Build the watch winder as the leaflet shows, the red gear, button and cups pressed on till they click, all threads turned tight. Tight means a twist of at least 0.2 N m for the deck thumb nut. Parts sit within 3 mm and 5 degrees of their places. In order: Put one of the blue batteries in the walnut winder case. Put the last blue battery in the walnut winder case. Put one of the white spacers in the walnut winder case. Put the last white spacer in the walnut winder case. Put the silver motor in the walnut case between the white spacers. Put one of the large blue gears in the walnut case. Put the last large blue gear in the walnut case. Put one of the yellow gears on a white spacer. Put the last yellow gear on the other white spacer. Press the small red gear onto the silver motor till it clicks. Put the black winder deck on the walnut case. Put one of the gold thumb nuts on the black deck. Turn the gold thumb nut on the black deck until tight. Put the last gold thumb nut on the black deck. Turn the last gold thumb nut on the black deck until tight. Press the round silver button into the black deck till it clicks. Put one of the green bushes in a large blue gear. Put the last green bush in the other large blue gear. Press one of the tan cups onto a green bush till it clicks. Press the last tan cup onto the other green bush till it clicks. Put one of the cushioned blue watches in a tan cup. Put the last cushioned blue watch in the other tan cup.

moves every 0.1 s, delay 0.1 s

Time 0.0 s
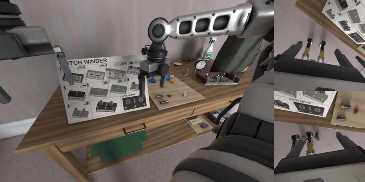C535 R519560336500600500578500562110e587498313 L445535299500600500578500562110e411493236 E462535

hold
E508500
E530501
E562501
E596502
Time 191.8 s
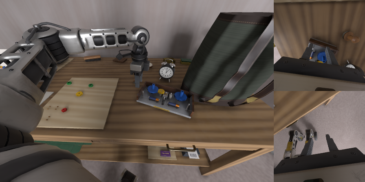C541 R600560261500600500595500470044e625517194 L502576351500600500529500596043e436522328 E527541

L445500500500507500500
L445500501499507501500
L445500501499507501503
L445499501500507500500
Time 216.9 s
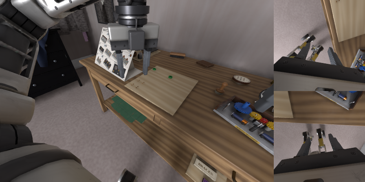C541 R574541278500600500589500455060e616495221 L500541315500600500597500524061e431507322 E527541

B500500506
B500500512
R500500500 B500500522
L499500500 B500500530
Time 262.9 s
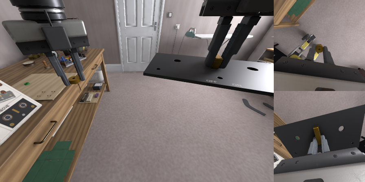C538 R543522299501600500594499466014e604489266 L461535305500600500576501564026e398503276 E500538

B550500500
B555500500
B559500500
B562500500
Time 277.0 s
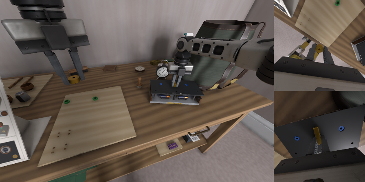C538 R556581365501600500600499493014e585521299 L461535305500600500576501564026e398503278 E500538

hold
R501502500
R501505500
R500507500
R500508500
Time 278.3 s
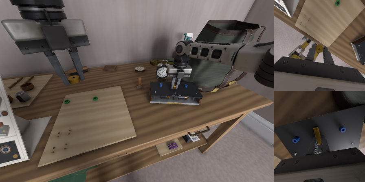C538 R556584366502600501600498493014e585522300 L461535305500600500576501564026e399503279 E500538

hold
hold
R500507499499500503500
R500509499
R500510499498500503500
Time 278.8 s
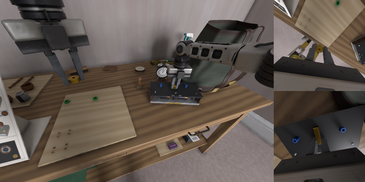C538 R556584366501600502600499493014e585522300 L461535305500600500576500564026e399503279 E500538

R500511499497500503500
R500512499
R500511499498500503500
hold
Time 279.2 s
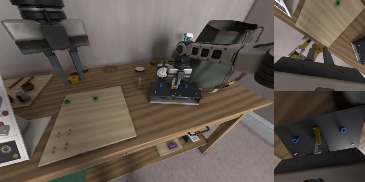C538 R556584366501600501600499493014e585523300 L461535305500600500576500564026e399503279 E500538

hold
R500508499
R500504499498500502500
R500501499498500501500
R500499499499500501514
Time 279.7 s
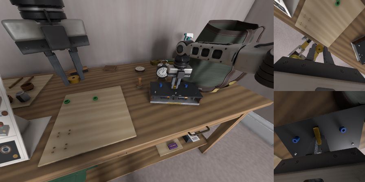C538 R556584366501600501600499493014e585523300 L461535305500600500576501564026e398503279 E500538

R500499499
hold
hold
R499499500
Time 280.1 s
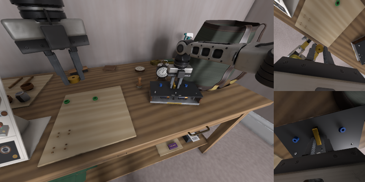C538 R556584365500600501600500493028e585522299 L461535305500600500576501564026e398503279 E500538

R500493500e498493500
R500486500
R501479500
R503477501500501500497
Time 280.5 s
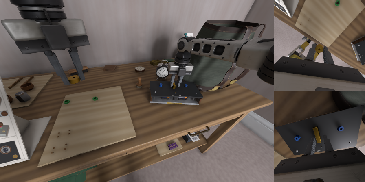C538 R556580365500600500600500493028e585520299 L461535305500600500576501564026e398503279 E500538

R507483503503505498500
R509492504506509497496
R513499504509512496500
R517501505510514495496
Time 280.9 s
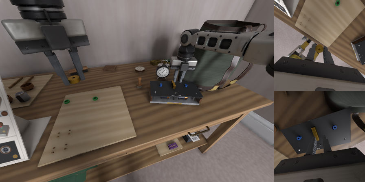C538 R559574366503600506599498484021e586517298 L461535305500600500576501564026e398503279 E500538

R518502506510515495500
R517502506509514495496
R517502506509514495500
R517502506510514495497e506494495
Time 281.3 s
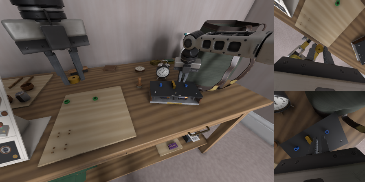C538 R567574369513597519593494463013e592515295 L461535305500600500576501564026e398503278 E500538

R518502505510514495500e505494496
R518502505510514496500e505496496
R518502505509515496500
R518501505509514495491
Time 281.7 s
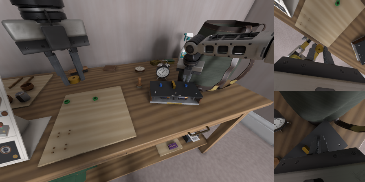C538 R574575371525593529582496443009e594513293 L461535305500600500576501564026e398503279 E500538

R517501505510514495500
R516501504509513496500
R512501503506510497500
R507500502504506497500
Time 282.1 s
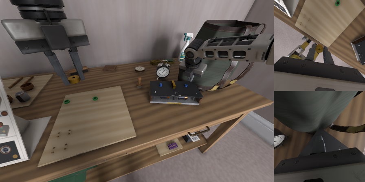C538 R582576373537586534569499428000e595513292 L461535305500600500576501564026e398503279 E500538

R503500501
R501500500
hold
R501500500
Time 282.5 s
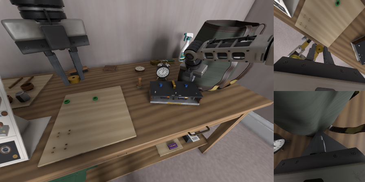C538 R583576374540585535566500425000e594513293 L461535305500600500576501564026e398503279 E500538

hold
R500500500
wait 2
R501505501
R502510502
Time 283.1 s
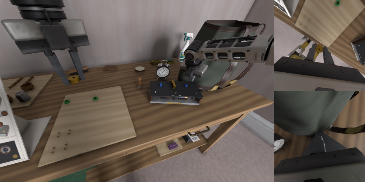C538 R583576374540585535566500425000e595513293 L461535305500600500576501564026e398503279 E500538

R503512503
R503512502
R502510501
R501508501
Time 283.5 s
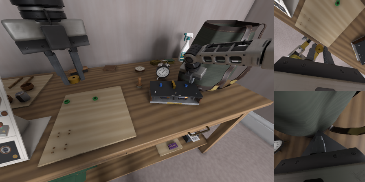C538 R584580375540585535567499425000e594516293 L461535305500600500576501564026e398503279 E500538

R500507501
R500507501e502508501
R501508500
R502510500
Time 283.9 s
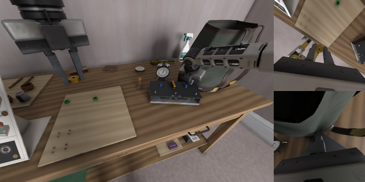C538 R584583375540585535566500425000e595518294 L461535305500600500576500564026e398503279 E500538

R502512500
R502514500
R502517500
R503516500
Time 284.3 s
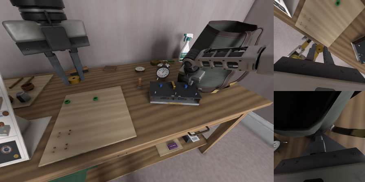C538 R584584376540584536567500425000e595519295 L461535305500600500576500564026e399503279 E500538

hold
R503517500498501501500
hold
hold
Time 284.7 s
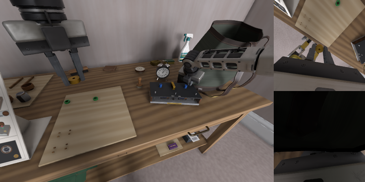C538 R584585376540584536566501425000e595520295 L461535305500600500576500564026e399503279 E500538

hold
hold
hold
hold
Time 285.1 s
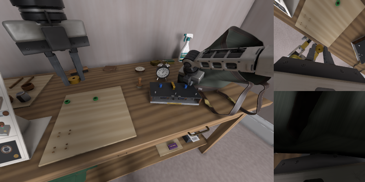C538 R584585376540584536566501425000e595520295 L461535305500600500576500564026e399503279 E500538

hold
hold
hold
hold
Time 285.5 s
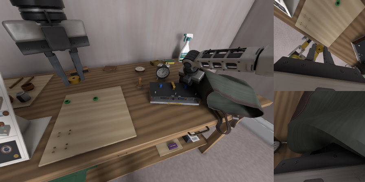C538 R584585376540584536566501425000e595520295 L461535305500600500576500564026e399503279 E500538

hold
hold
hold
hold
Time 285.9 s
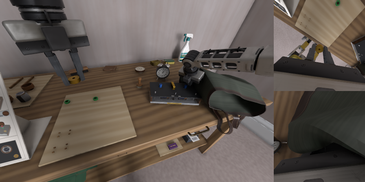C538 R584585376540584536566501425000e595520295 L461535305500600500576500564026e399503279 E500538

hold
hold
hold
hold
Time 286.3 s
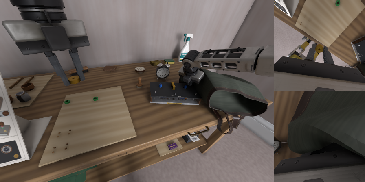C538 R584585376540584536566501425000e595520295 L461535305500600500576500564026e399503279 E500538

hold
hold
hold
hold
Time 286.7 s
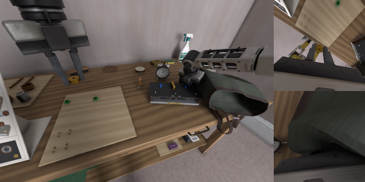C538 R584585376540584536566501425000e595520295 L461535305500600500576500564026e399503279 E500538

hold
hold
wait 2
R502511499
R502506499
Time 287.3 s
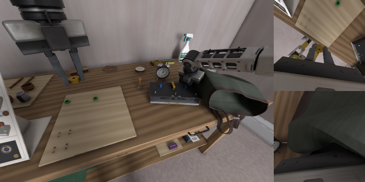C538 R584585376540584536566501425000e595520295 L461535305500600500576500564026e399503279 E500538

R501500498
R500493497
R497485496
R494477495
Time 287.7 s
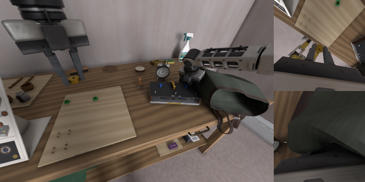C538 R584583374540585535566500425000e595519294 L461535305500600500576501564026e398503278 E500538

R492473492
R490470491e500482494
R489469490
R489470491
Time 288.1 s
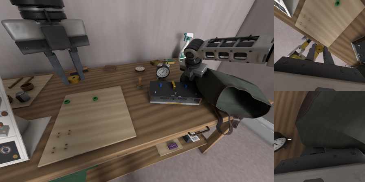C538 R581572371540585535566500425000e596513292 L461535305499600500576501564026e398503278 E500538

R492477493
R495485495
R497491498
R499496499
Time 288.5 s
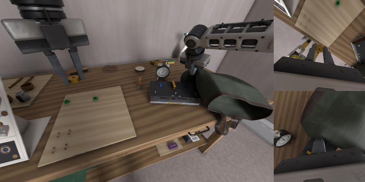C538 R577562368540585535566500425000e596508290 L461535305500600500576501564026e398503278 E500538

R500498500
hold
hold
hold
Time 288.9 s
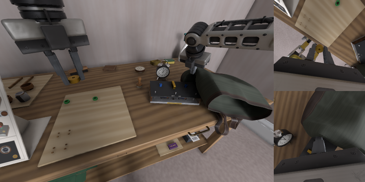C538 R577561368540585535566500425000e596508290 L461535305500600500576501564026e398503278 E500538

hold
hold
R500501500
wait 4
R499500501 B499500499
R498500501500499500500 L501500500 B499500496
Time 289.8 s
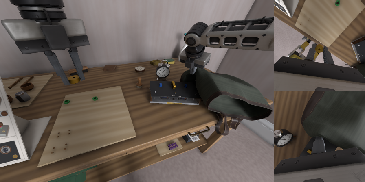C538 R577561368540585535566500425000e596508290 L461535305500600500576501564026e398503278 E500538

R496499501 L503500501500501500500 B500500492
R495499502500499500500 L505500502 B500500488
R493500504500499499500 L505500503500502500500 B500500485
R490500505500498499500 L504500502 B500500483
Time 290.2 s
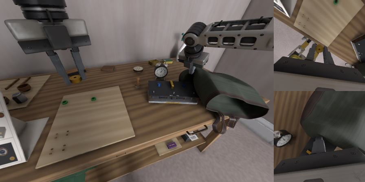C538 R575561369539585535567500426000e595508290 L462535305500600499577501564026e399503279 E500538

R487500506500497500500 L504500501 B500500481
R484500508501497500500 L503500501500501500500 B500500480
R482499508501497500500e486498507 L503499501 B500500478
R480499508500496500500e485498507 L502500501500501500500 B500500478
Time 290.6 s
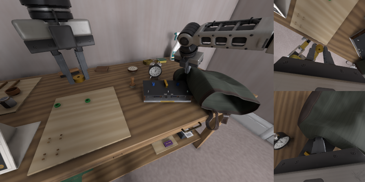C538 R570562371538585537570500428000e590508293 L464535306500600500578501562026e401503280 E500538

R480499508500496500500e485500507 B500500478
R478500509500496500500e484501507 B500500479
R478500509500496500500 B500500480
R479500508500496500500 L499500500 B500500482
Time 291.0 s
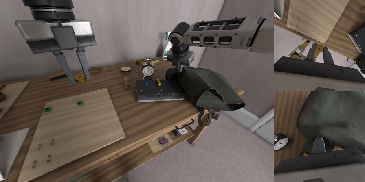C538 R561562375536585539573500432000e584508296 L465535306499600500579501562026e401503281 E500538

R480499507500496500500 L498500499 B500500484
R481500506501496500500 L497499498500499500500 B500500487
R483500505501497500500 L496499498 B500500490
R487500504500498500500 L496500498500498500500 B500500494
